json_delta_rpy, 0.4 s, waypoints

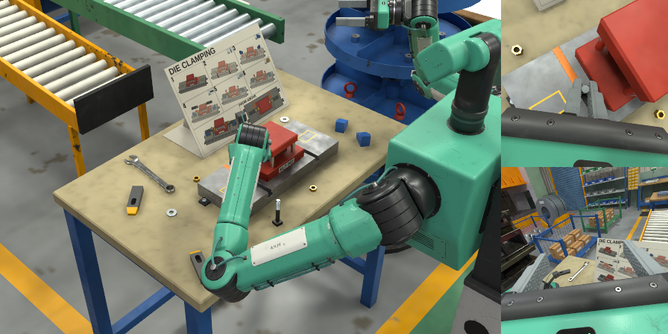R 512 -163 501, 84 54 -7, 54 -84 -4, 110. L 611 101 99, 43 -37 -83, -65 -76 1, 10. Base. Camera -400 1186 1245, 53 -58 -62, -74 -67 -1

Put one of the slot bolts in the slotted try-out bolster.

{"right": {"position": {"x": -0.3, "y": 0.2, "z": 0.1}, "rotation": {"roll": 0.0, "pitch": -0.1, "yaw": 0.0}}, "left": {"position": {"x": 4.4, "y": 0.1, "z": 0.1}, "rotation": {"roll": -0.1, "pitch": -0.1, "yaw": 0.0}, "grip": 0.00}, "base": {"forward": 0.1, "left": -0.2, "turn_left": 0.0}}
